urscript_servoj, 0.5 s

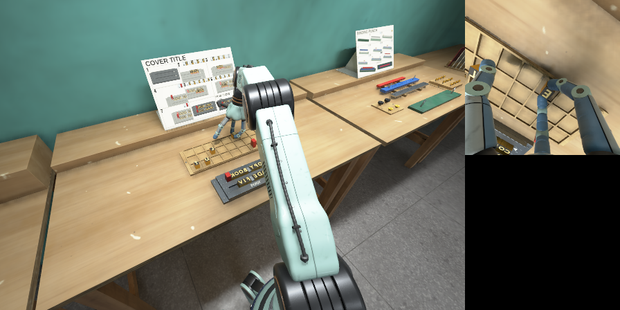R joints 45 46 55 18 76 62, 469 -407 36, 8 17 -98, -36 -91 -19, 67, tips 0 -87 145, 16 9 147, -16 9 147. Torso joints 204. Base. Camera 28 146 577, 45 -57 -69, -78 -62 0
servoj([0.7773, 0.8053, 0.9665, 0.3173, 1.3204, 1.0794])
rq_move(135)
set_thumb([0.000, -0.087, 0.145])
set_index([0.016, 0.009, 0.147])
set_middle([-0.016, 0.009, 0.147])
set_torso([0.204])
set_base([0.000, 0.000, 0.0000])

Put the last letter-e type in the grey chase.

servoj([0.7769, 0.5252, 1.3634, 0.3456, 1.1714, 1.0181])
rq_move(161)
set_thumb([0.000, -0.088, 0.145])
set_index([0.007, 0.008, 0.143])
set_middle([-0.007, 0.008, 0.144])
